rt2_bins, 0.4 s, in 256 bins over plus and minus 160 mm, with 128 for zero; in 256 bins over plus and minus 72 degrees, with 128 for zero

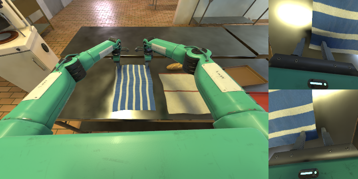R 787 -133 13, 0 1 -100, 100 -2 0, 46. L 791 119 13, 0 0 -100, -100 0 0, 47. Base. Camera 125 -2 584, 57 -2 -82, -3 -100 0

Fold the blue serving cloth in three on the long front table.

0 128 128 129 128 130 128 149 128 128 130 127 130 128 147 128 128 128
